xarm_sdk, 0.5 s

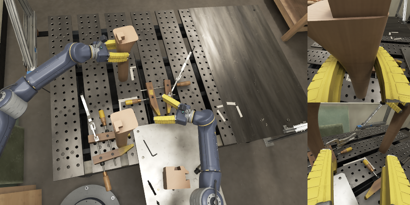R 732 -161 278, -3 95 -31, 100 3 0, 104. L 924 117 345, 67 -68 -30, -69 -72 6, 61. Camera 343 -154 1198, 41 3 -91, 37 -92 14
right.set_servo_cartesian([732.3, -160.7, 278.4, -179.5, -71.8, 91.5])
right.set_gripper_position(801)
left.set_servo_cartesian([924.5, 117.0, 344.6, 168.2, -72.0, -32.7])
left.set_gripper_position(474)

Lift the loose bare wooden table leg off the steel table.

right.set_servo_cartesian([731.9, -160.6, 278.8, -179.6, -71.8, 91.6])
right.set_gripper_position(800)
left.set_servo_cartesian([852.2, 53.3, 347.4, 168.0, -72.1, -55.8])
left.set_gripper_position(309)
